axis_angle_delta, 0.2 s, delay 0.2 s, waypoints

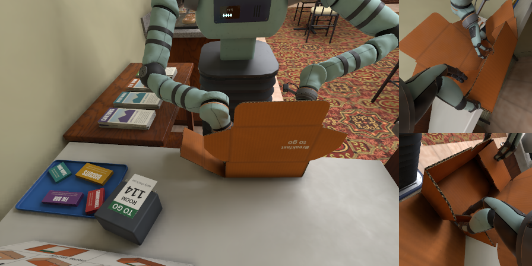R 441 -45 807, 15 -30 -94, 4 95 -30, 18, tips 12 35 104, 17 46 105, 4 85 106. L 349 160 852, 30 -12 -95, -83 46 -32, 58, tips 14 -6 105, 18 -75 105, 4 -78 105. Base. Camera 894 -72 1324, -75 -9 -66, -8 100 -6

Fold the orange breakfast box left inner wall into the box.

right position: -0.1 -0.3 -1.0; rotation: -0.96 0.28 -0.01 2.0; gripper: 0.4; thumb: 0.0 1.6 -0.7; index: 0.0 -0.9 -0.4; middle: 0.3 0.7 0.0
left position: -0.5 0.9 -0.6; rotation: -0.01 -0.21 -0.98 16.7; gripper: 5.7; thumb: -0.1 0.3 0.0; index: 0.0 0.0 0.0; middle: 0.0 0.6 0.0
base: 0.0 -0.1 0.0
